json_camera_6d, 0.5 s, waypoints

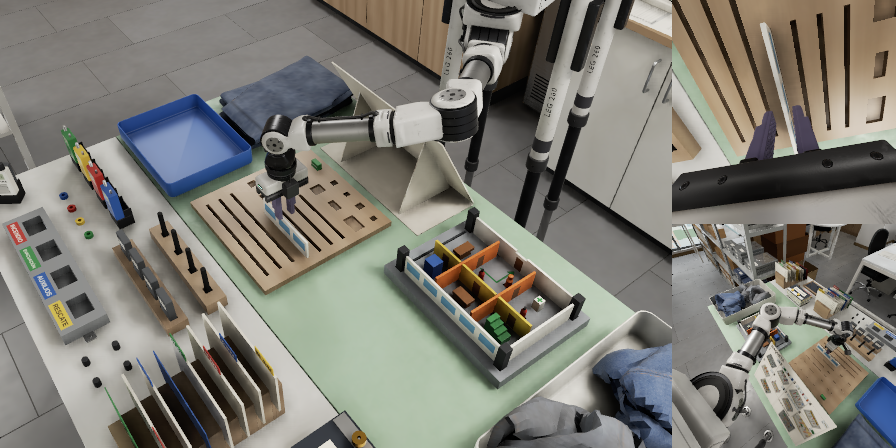R -120 -31 1487, 0 70 72, 80 -43 41, 23. Base. Camera 1138, 0 -70 -71
{"arm": {"position": [-0.120, -0.031, 1.487], "rotation": [-0.595, -0.576, 0.561, 0.804, -0.427, 0.414], "gripper": 0.023}, "base": [0.000, 0.000, 0.000]}

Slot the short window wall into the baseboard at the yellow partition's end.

{"arm": {"position": [-0.120, 0.006, 1.526], "rotation": [-0.594, -0.576, 0.562, 0.804, -0.425, 0.415], "gripper": 0.023}, "base": [0.000, 0.000, 0.000]}
